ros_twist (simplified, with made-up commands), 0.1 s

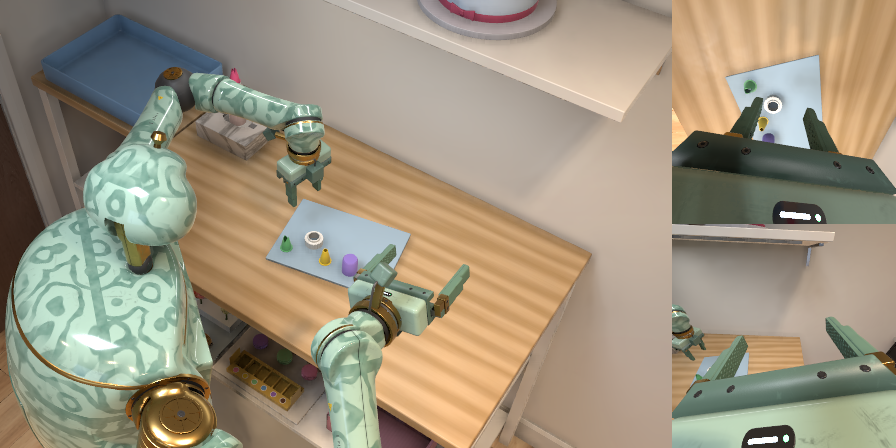R 476 -178 463, 80 59 -11, 59 -76 26, 110. L 455 325 132, 4 8 -100, 92 38 6, 58. Base. Camera 87 -813 1345, 24 63 -74, 94 -33 3

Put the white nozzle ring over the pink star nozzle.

right_twist: {linear: {x: 0.000, y: 0.000, z: 0.000}, angular: {x: 0.00, y: 0.00, z: 0.00}}
right_gripper: {position: 0.110}
left_twist: {linear: {x: 0.018, y: -0.106, z: -0.137}, angular: {x: -0.18, y: 0.07, z: 0.37}}
left_gripper: {position: 0.058}
cmd_vel: {linear: {x: 0.000, y: 0.000}, angular: {z: 0.00}}
